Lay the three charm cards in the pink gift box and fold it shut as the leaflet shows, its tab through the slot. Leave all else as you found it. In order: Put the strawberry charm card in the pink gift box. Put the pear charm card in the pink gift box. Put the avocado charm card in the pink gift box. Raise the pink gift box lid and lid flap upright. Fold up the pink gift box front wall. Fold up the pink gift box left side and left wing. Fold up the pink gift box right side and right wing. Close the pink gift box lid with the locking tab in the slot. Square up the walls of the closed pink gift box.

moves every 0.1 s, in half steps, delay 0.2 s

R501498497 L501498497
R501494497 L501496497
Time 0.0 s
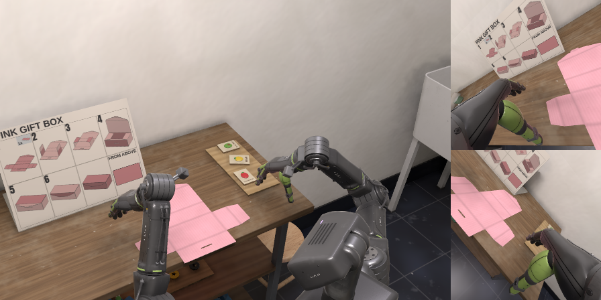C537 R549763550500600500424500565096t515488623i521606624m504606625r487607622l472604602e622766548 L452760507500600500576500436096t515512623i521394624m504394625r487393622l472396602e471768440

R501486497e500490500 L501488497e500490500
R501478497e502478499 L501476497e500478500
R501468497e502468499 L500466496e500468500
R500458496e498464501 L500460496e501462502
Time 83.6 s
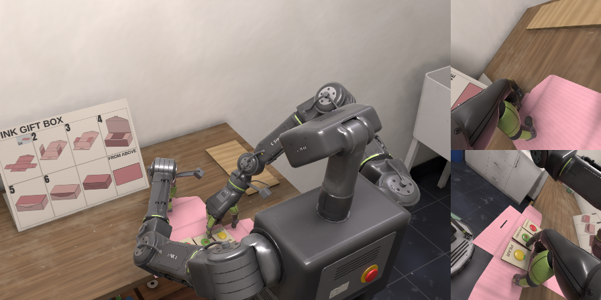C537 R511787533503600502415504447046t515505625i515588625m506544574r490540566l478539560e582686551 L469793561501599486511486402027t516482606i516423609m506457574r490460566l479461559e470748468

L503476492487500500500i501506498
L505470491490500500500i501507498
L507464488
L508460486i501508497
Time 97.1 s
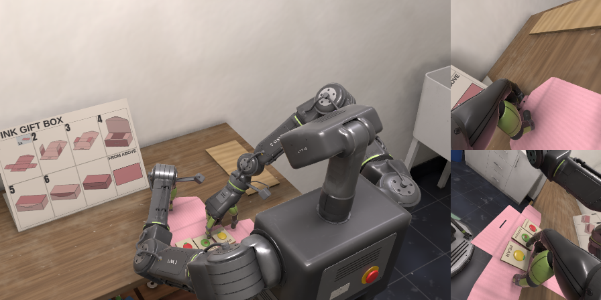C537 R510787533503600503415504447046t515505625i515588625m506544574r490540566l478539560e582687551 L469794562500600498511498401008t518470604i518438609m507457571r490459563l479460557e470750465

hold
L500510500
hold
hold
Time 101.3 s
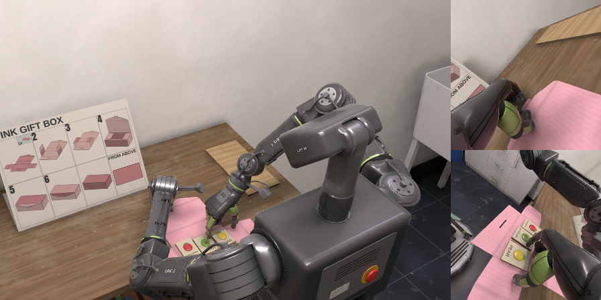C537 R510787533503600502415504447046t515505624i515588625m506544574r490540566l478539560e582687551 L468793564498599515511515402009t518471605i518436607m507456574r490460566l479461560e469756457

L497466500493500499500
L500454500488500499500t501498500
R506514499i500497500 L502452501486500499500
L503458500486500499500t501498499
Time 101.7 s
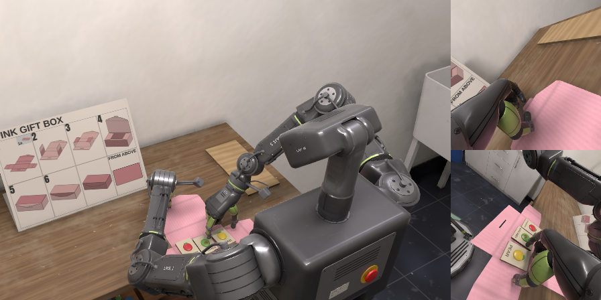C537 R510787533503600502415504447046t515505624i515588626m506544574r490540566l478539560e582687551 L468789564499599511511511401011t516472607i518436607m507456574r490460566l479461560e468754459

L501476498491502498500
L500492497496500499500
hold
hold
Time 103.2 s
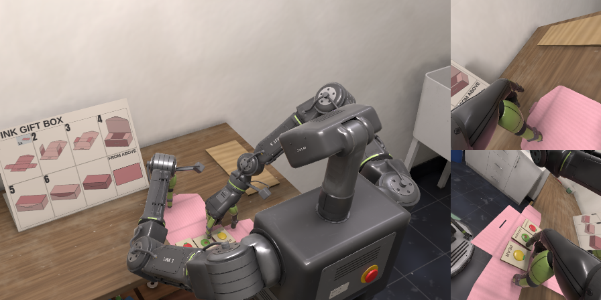C537 R510787533503600502415504447046t515505624i515588626m506544574r490540566l478539560e582687551 L468782564500600503511503401069t516510624i515395624m507456574r490460566l479461560e467748464

L500498497500496500500t499489501i500507502
L496498489494480498500t500484501i500512501
L492496484488464496500t500486501i500512501
L490494480485452496500t500489500i500508499
L490498477485450496500t500490500i500509500
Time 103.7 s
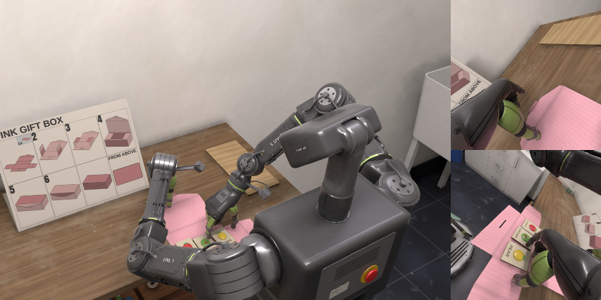C537 R510787533503600502415504447046t515505624i515588625m506544574r490540566l478539560e582687551 L467782563500600501518501402056t515501625i515403626m507456574r490460566l479461560e467748464

L494510482488464499500t500495500i500510500
L497524488493480499500t500496500i500504500
L502532491496492499500i500503500
L505532491t500495499i500504499
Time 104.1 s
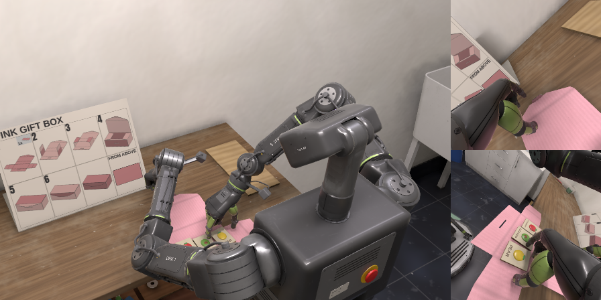C537 R510787533503600502415504447046t515505625i515588625m506544574r490540566l478539560e582687551 L466782558505600492549491413038t515489625i515417626m507456574r490460566l479461560e470748466

L508518486500500500500t500501500i500500499e495508486
L509502482t500501500i500500499
L507490485498500499500i500499500
L506480489495500496500
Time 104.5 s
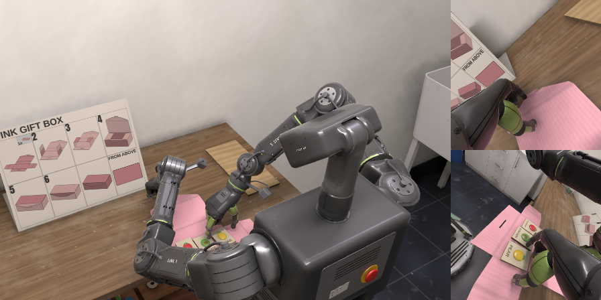C537 R510787533503600502415504447046t515505624i515588625m506544574r490540566l478539560e582686551 L467788556506599490552489415032t515485624i515421625m507456574r490460566l479461560e470751465

L505472491495500496500
L506468489494500498500
L508462486
L511456483498500499500i500501501
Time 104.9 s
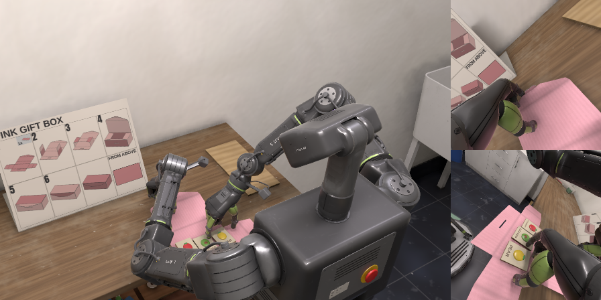C537 R510787533503600502415504447046t515505624i515588625m506544574r490540566l478539560e582686551 L468785553507599488552486416035t515487624i515419625m507456574r490460566l479461560e469750464

L513456477
L515458474498500499500i500502500
L520464468497500498500
L520470465494500498500i500503500
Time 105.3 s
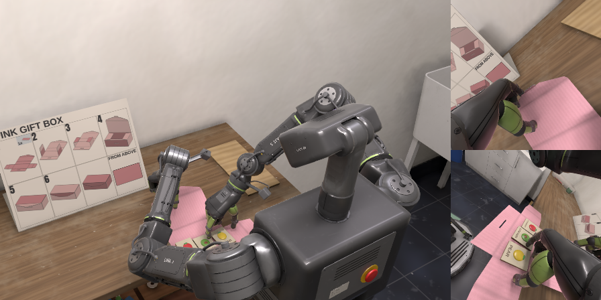C537 R510787533503600502415504447046t515505624i515588625m506544574r490540566l478539560e582687551 L470776550508599486552484416035t515487624i515418626m507456574r490460566l479461560e467749464

L519474466494500498500
L514476475497500498500
Ri500496501 L507486488
Li501502500
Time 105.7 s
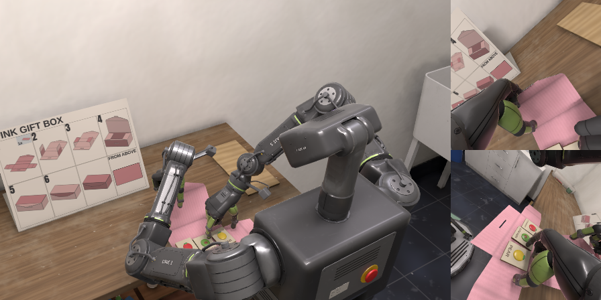C537 R510787533503600502415504447046t515505624i515588625m506544574r490540566l478539560e582687551 L475769543509598484552481417034t515487624i515420626m507456574r490460566l479461560e466749462

hold
hold
Lt500495500i500501500
Ri500497500
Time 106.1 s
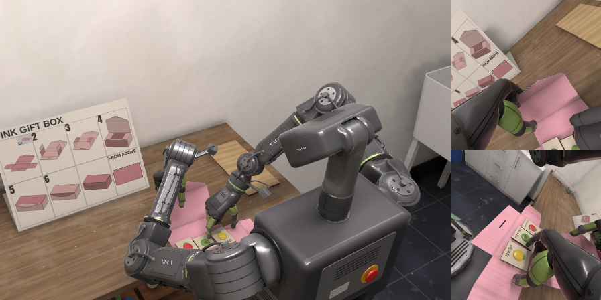C537 R510787533503600502415504447046t515505624i515588626m506544574r490540566l478539560e582686551 L475767541510598483552480417034t515487624i515420626m507456574r490460566l479461560e466748462

Lt500495500i499500500
Lt500496500
Lt500496500
Lt500496500i500501500
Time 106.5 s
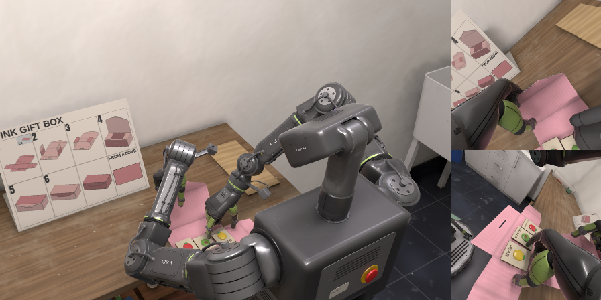C537 R510787533503600502415504447046t515505624i515588625m506544574r490540566l478539560e582687551 L475767541510598483552480417029t515482624i515420626m507456574r490460566l479461560e466748462

L501498498t500496500
Lt500496500
Lt500496500
Lt500496500
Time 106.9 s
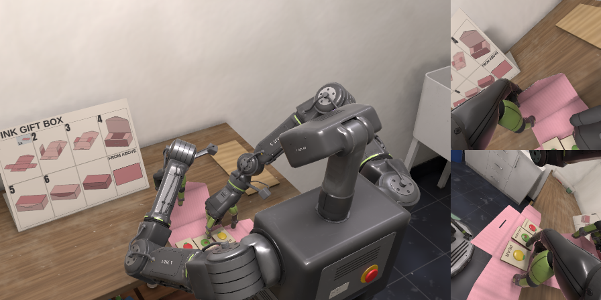C537 R510787533503600502415504447046t515505624i515588625m506544574r490540566l478539560e582687551 L476767541510598483552480417024t515477625i515420626m507456574r490460566l479461560e466748462

Lt500496500
Lt500496500
Lt500496500
Lt500496500
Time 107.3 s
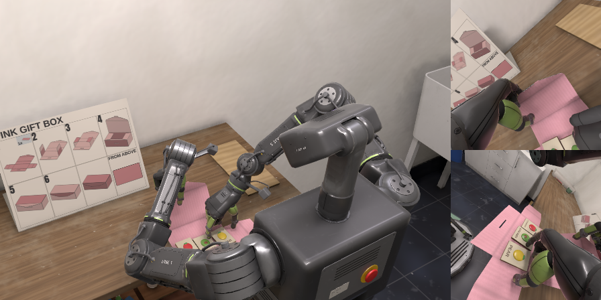C537 R510787533503600502415504447046t515505624i515588625m506544574r490540566l478539560e582687551 L476767541510598483552480417019t515472625i515420626m507456574r490460566l479461560e466748462

Lt500497500
Lt500497500
Lt500496500
hold
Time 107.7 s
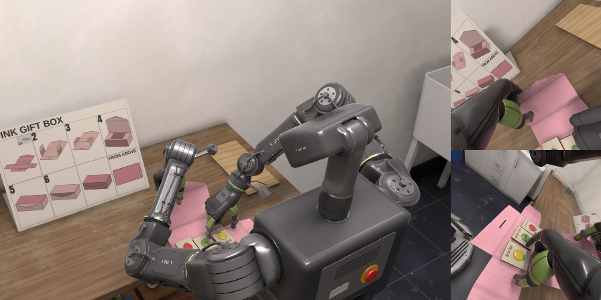C537 R510787533503600502415504447046t515505624i515588625m506544574r490540566l478539560e582686551 L476767541510598483552480417015t515468625i515420626m507456574r490460566l479461560e466748462

Lt500496500
Lt500496500
Lt499496500
Lt499496500
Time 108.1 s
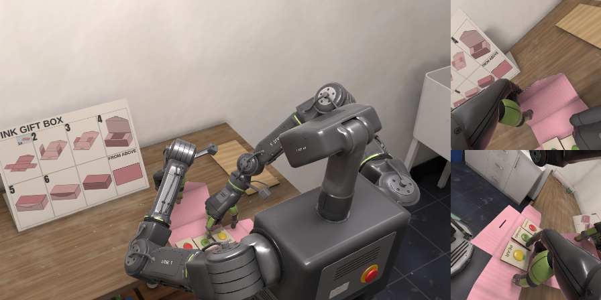C537 R510787533503600502415504447046t515505625i515588625m506544574r490540566l478539560e582686551 L476767541510598483552480417011t516464625i515420626m507456574r490460566l479461560e466748462

Lt500496500
Lt500499499i500502499
Lt501495497i501509499m500500499r500500499l500500499
Lt502488495i502516498m500500497r500500497l501500497
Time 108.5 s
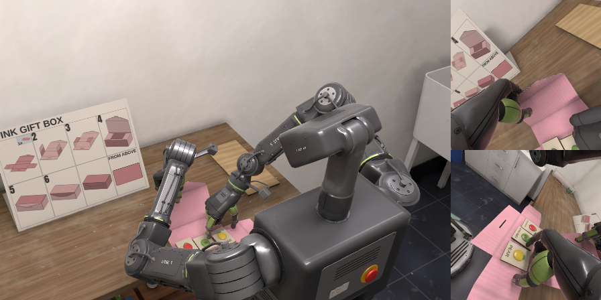C537 R510787533503600502415504447046t515505624i515588625m506544574r490540566l478539560e582686551 L476767541510598483552480417006t515459625i515420626m507456574r490460566l479461560e466748462

Lt502483492i502521496
Lt501487494m500500497r500500497l501499497
Ri500497501 Lt501490496i502511497m500500497r500500497
Li502511497m500500497r500500497l500500498
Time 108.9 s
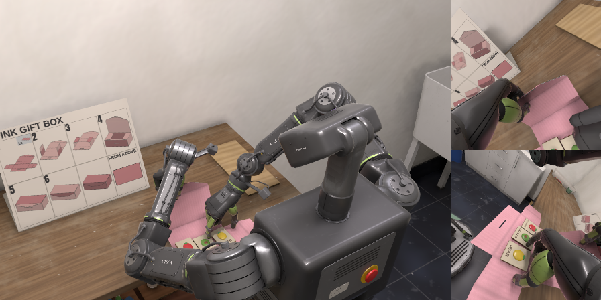C537 R510787533503600502415504447046t515505624i515588625m506544574r490540566l478539560e582686551 L476767541510598483552480417000t517447619i516435623m507456571r490460563l479461557e466748462

Lt501491497m500500497r500500497l500500498
Li501513497m500500497r500500497l500500498
Lt500491496m500500497l500499498
Lt500490497i501514496m500500497r500499498l500499498
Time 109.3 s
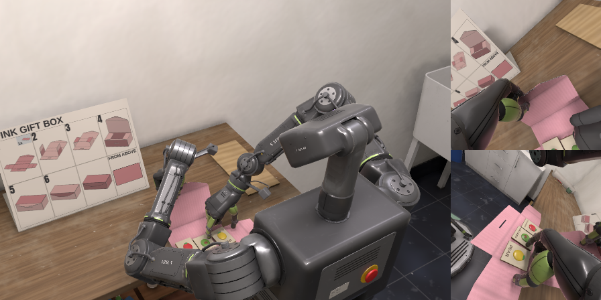C537 R510787533503600502415504447046t515505624i515588626m506544574r490540566l478539560e582686551 L475767541510598483552480417000t517445620i516434624m507456567r491460559l479460554e466748462

Li502515495m500500497
Ri500497500 L502498497t501488495m500499498l500499499
L502492494r499499499l500499499
L503486490503500502500
